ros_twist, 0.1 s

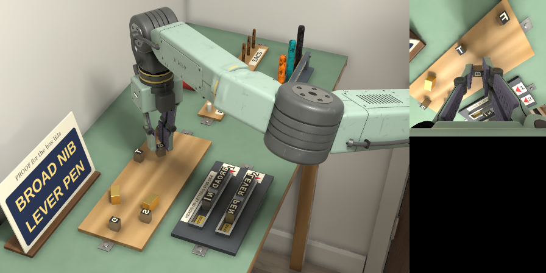R 731 -154 871, 0 0 -100, -92 -38 0, 16. Base. Camera 753 870 1685, -9 -78 -62, -99 10 1

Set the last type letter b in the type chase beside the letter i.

twist: {linear: {x: -0.031, y: 0.079, z: 0.014}, angular: {x: 0.04, y: -0.06, z: 1.15}}
gripper: {position: 0.013}
cmd_vel: {linear: {x: 0.000, y: 0.000}, angular: {z: 0.00}}
